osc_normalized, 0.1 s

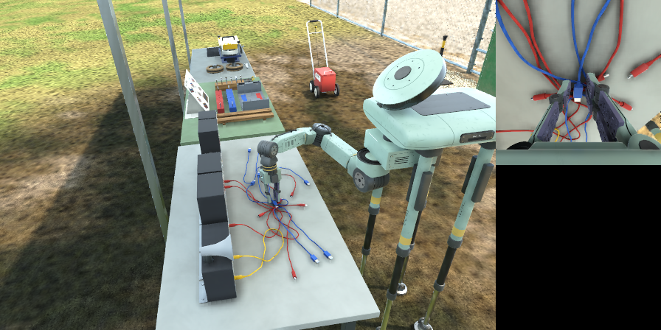R 625 -112 863, -4 12 -99, -96 -28 0, 26. Base. Camera 820 1087 1808, -7 -85 -53, -99 12 -7

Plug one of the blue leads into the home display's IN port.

[0.003, -0.001, -0.021, 0.000, 0.000, 0.000, 0.57, 0.000, 0.000, 0.000]
